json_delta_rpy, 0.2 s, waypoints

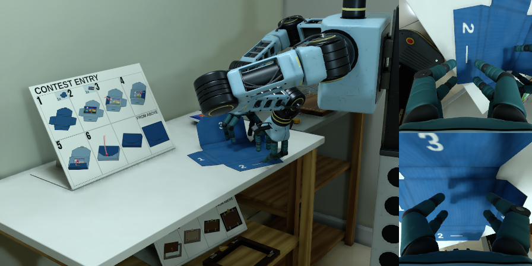R 401 -105 824, -1 0 -100, -63 -78 1, 70, tips 19 -43 129, 19 43 129, -19 43 129, -19 -43 129. L 276 13 824, 35 -29 -89, 69 -56 45, 30, tips 19 23 131, 19 -23 131, -19 -23 131, -19 22 131. Base. Camera -155 1505 1394, 38 -87 -31, -92 -40 -1

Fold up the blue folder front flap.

{"right": {"position": {"x": 0.0, "y": -0.4, "z": -25.4}, "rotation": {"roll": 0.1, "pitch": -0.2, "yaw": -0.1}, "thumb": {"thumb_x": 0.0, "thumb_y": -0.3, "thumb_z": 0.3}, "index": {"index_x": 0.0, "index_y": -0.1, "index_z": 0.1}, "middle": {"middle_x": 0.0, "middle_y": 0.2, "middle_z": -0.2}, "ring": {"ring_x": 0.0, "ring_y": 0.1, "ring_z": 0.1}}, "left": {"position": {"x": -0.1, "y": -0.1, "z": -0.9}, "rotation": {"roll": 0.1, "pitch": -0.2, "yaw": 0.0}, "thumb": {"thumb_x": 0.0, "thumb_y": 0.2, "thumb_z": 0.0}, "index": {"index_x": 0.0, "index_y": -0.5, "index_z": 0.3}, "middle": {"middle_x": 0.0, "middle_y": -0.4, "middle_z": 0.1}, "ring": {"ring_x": 0.0, "ring_y": 0.4, "ring_z": 0.1}}}
